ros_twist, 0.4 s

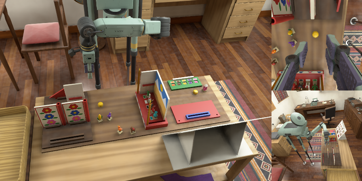R 597 -160 1006, 0 -5 -100, -100 -6 0, 33. Base. Camera 1439 -100 1782, -66 14 -74, 15 99 5

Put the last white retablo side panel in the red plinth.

twist: {linear: {x: 0.028, y: -0.202, z: -0.025}, angular: {x: 0.00, y: 0.00, z: 0.00}}
gripper: {position: 0.033}
cmd_vel: {linear: {x: 0.000, y: 0.000}, angular: {z: 0.000}}
